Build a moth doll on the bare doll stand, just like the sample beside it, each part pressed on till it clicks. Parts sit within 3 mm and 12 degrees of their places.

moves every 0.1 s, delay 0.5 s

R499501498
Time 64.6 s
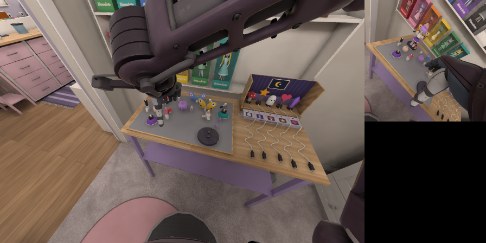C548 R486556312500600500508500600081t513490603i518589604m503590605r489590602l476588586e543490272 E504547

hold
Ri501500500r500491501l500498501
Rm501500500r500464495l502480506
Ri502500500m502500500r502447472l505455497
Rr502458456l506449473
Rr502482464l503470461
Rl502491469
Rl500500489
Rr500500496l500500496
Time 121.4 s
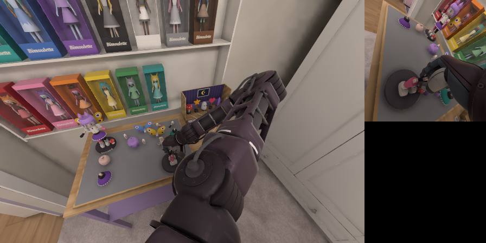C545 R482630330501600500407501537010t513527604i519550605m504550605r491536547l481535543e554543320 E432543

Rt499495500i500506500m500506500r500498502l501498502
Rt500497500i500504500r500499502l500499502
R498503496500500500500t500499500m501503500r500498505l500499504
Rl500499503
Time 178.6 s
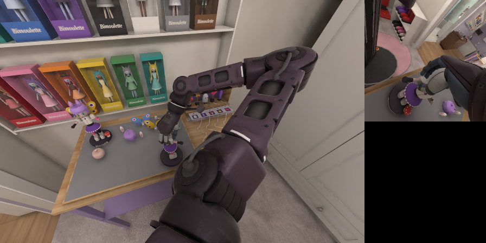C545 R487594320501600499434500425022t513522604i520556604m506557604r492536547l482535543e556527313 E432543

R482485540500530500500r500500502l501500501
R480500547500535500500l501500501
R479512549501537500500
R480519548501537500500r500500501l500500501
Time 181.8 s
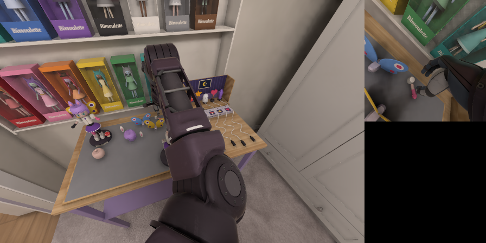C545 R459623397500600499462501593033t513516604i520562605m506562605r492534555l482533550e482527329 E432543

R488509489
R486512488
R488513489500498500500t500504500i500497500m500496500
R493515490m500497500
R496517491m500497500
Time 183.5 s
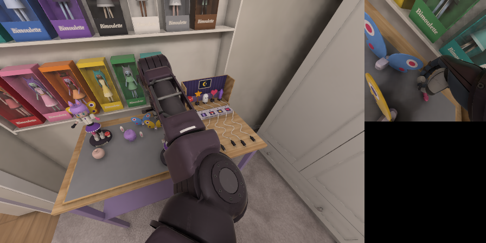C545 R456632396500600500461500592018t513524604i520554605m506555605r492534555l482533550e476534329 E432543

Rm500497499
Ri499495499m500496499r500500498l501500498
Rr500500498l500500498
Ri499494499r500500498l500500498
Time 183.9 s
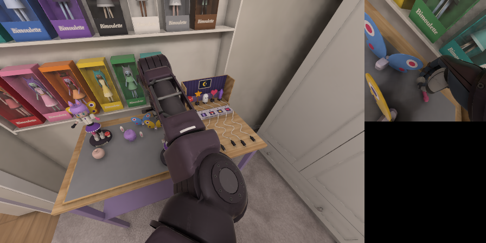C545 R455632396500600500461500592014t513525605i520551606m505552605r492534556l482533550e476534329 E432543

Rt501508498r500500498l500500498
Rt501509498r500500498l500500498
Rr500500498
R497496491t501510497i499494498m499496498r500500498l500501498
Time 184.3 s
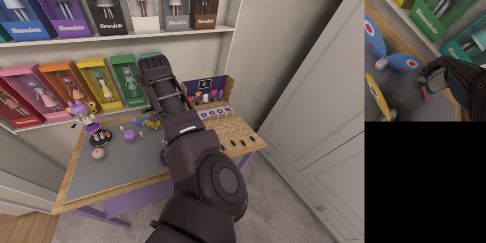C545 R455632396500600500461500592011t513527604i519552605m506551605r492534552l483533547e476534329 E432543

R498482491t501511497i499493498m499495498
R502467489500493500500m500494498r499501498
R508456485500484500500l500501499
R517457482500477500500t501512496i499492497
R523464480500477500500t501513496r500501499
R527472479500478500500
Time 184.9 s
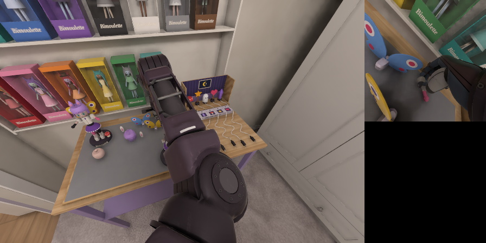C545 R456630396500600500461500592011t513527604i520551605m505551604r492534549l482533544e477531328 E432543

R527478477501479499500i499494498r500501500
R527485475501480499500e582536501
R527487474500481499500e568536497
R525485467499478499500e563533492
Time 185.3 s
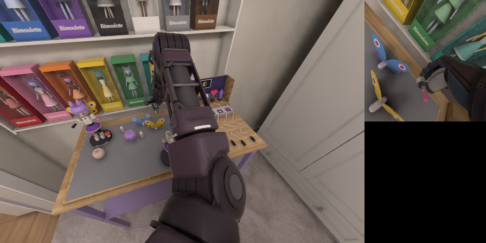C545 R461613393500600501443499582011t513527604i520550605m506550605r491535547l482535543e501518329 E432543

R523482458500475499500e558531488
R518481452500474499500
R513480448500474499500
R506480447499474499500
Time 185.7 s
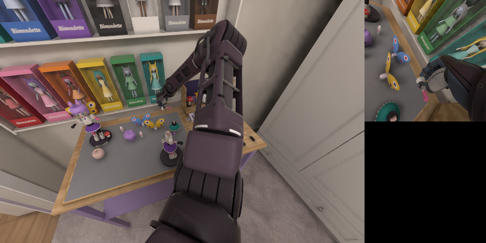C545 R473604386500600502423499564011t513527604i520550605m506550605r492536547l482535543e529519325 E432543

R500481447499474499500
R496482447499474499500
R494482449499476499500
R493485456499483500500e508509498
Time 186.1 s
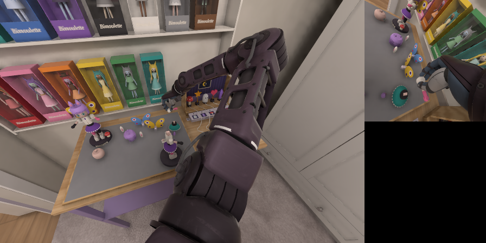C545 R482597370500600502406499535010t513527604i520550605m506550605r492536547l482535543e548521316 E432543

R492489467499491500500e503505500
R494494482e501507503
R496498493e501513507
hold
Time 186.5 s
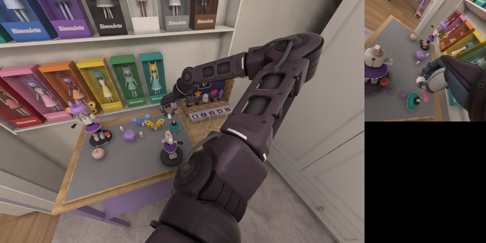C545 R483590350500600502400500500011t513527604i520550605m506550605r492536547l482535543e556521310 E432543

hold
hold
Rt503513496m499494497
hold
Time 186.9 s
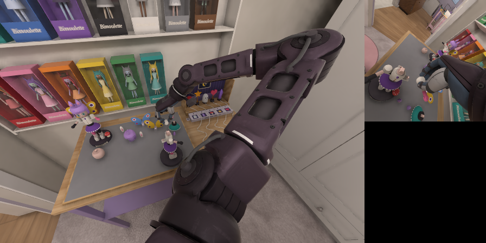C545 R481585339499600501401500488011t513527604i520550605m506550605r492536547l482535543e557519308 E432543

R496500499
hold
hold
hold
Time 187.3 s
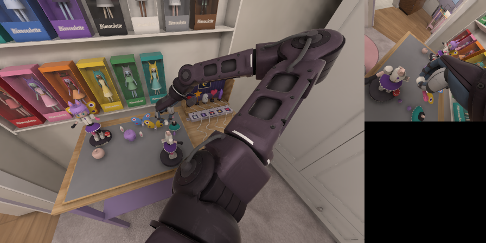C545 R481586339499600501401500488011t513527604i520550605m506550605r492536547l482535543e557519308 E432543

hold
hold
Rt500512496i499493497m500495498
hold
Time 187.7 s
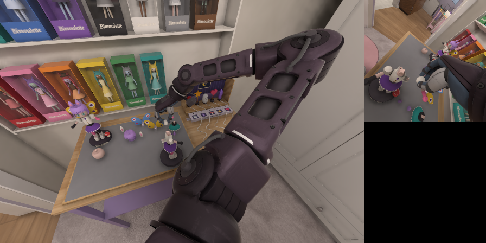C545 R481586339499600501401500488010t514527604i520551605m505550604r492536547l482535543e556519308 E432543

hold
hold
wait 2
R498503493
R499506489
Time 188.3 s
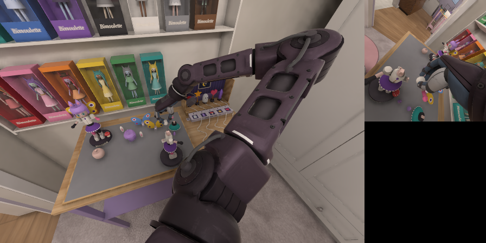C545 R481586339499600501401500488010t513527604i520550605m505550605r492536547l482535543e556519308 E432543

R499508487500499500500
R499508488
R498508490
R498507493
R498507495
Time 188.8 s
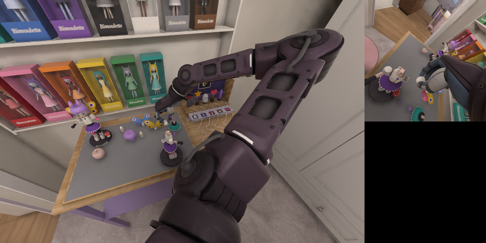C545 R481586338499600501401499488010t513527604i520550605m505550605r492536547l482535543e557519307 E432543

R498505498501500499500
hold
R497501499
R497501498500500500500
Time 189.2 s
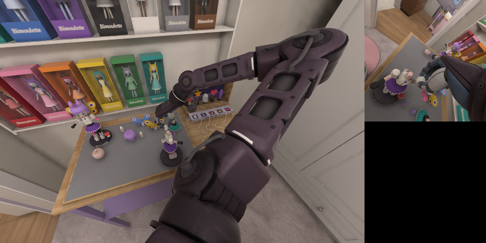C545 R481589334499600501401499487010t513527604i520550605m505550605r492536547l482535543e557519307 E432543

hold
hold
hold
R497499499
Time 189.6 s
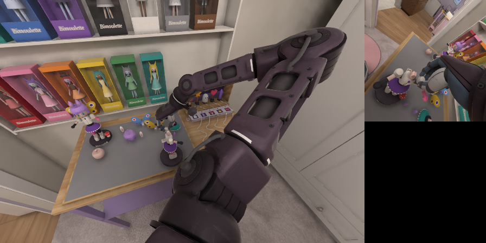C545 R481591333500600501401500486010t513527604i520550605m505550605r492536547l482535543e557519307 E432543

hold
R498500500
R498504500
R498506499
R497505498
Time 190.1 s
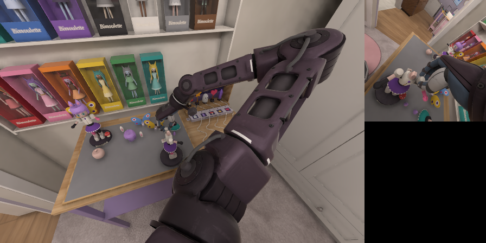C545 R481591333499600501401500486010t513527604i520550605m505550605r492536547l482535543e557519307 E432543

hold
hold
hold
R497503499t502517494i498491498m500493497
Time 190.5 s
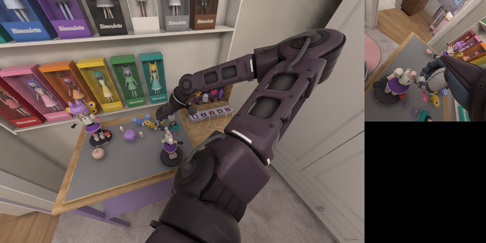C545 R481591334499600501401499486010t513527604i520550605m505550605r492536547l482535543e557519308 E432543

R497506499t502518493i498490497m500492496
R497507499t502519493
R498507499
R497507499500500500500
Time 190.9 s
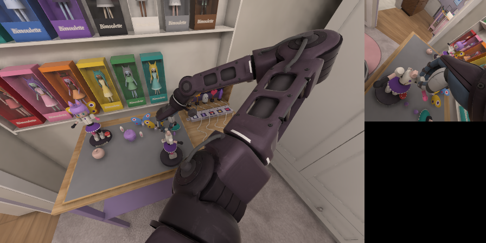C545 R481592333500600501401500486010t513528604i520550605m505550605r492536547l482535543e557519308 E432543

R497506499
hold
hold
R497504499
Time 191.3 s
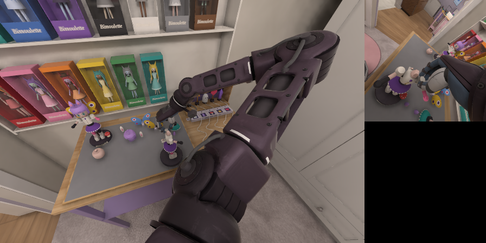C545 R481593334499600501401499486010t513528604i521550605m505550604r492536547l482535543e556520309 E432543

R497502499
R497501499
R497501499t502515495i498492497m499494498
R497500499t500505498i499497499m500498499
Rt500499500i500501500m500501500
Rt500497500i500503500m500503500
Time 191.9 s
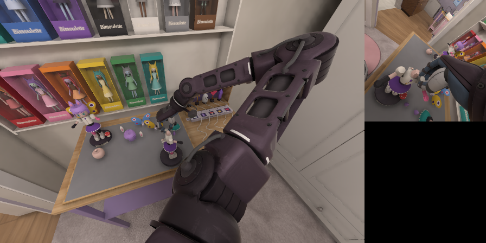C545 R481593334499600501401499486010t513528604i521550605m506550604r492536547l482535543e556520309 E432543

Rt500495500i500505500m500505500
Rt500494500i500508500m500506500r500500501l500500502
Ri500505500r500499505l500499503
Rt500498500m500503501l500498505
Rr500499502
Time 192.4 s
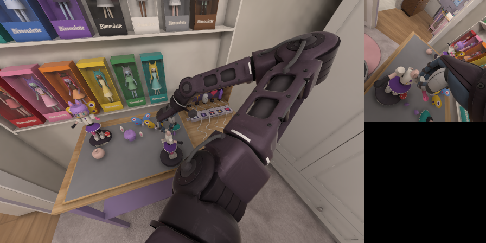C545 R481593334499600501401499486014t513525604i521552605m505551605r492536547l482535543e557520308 E432543

Rr500500502l500500502
Rt499500500l501500501
Rl501500501
Rr500500502l500500501
